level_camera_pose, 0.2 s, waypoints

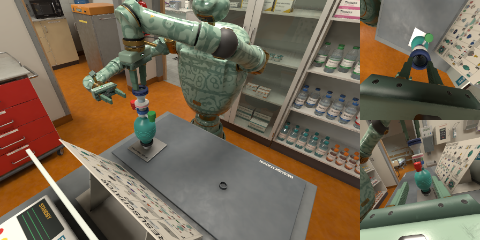R -275 417 701, 77 0 -64, -64 0 -77, 60. L -139 289 587, 0 100 0, -42 0 -91, 37. Base. Camera 625, 1 61 79, 100 -2 0
R431604425577500436436500423060 L465572397500600500458500409037 B500500500

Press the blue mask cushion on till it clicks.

L465574397500600500458500409037
